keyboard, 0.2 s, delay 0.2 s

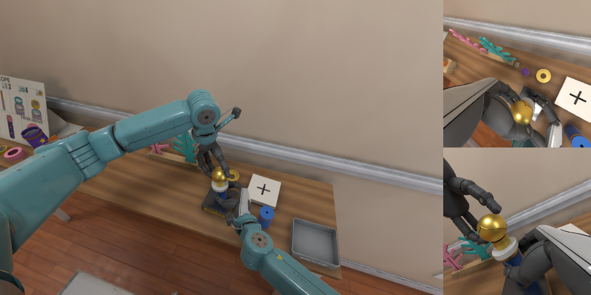R -1 556 348, -73 37 57, 61 0 79, 35, tips 16 23 124, 20 73 125, 5 73 124. L -7 465 355, 45 80 -41, 59 -60 -54, 57, tips 15 -11 125, 21 -83 126, 4 -83 125. Base. Camera 1422, 0 71 70, 100 0 0

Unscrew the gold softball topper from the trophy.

R> x15 L> d2 s1 e25
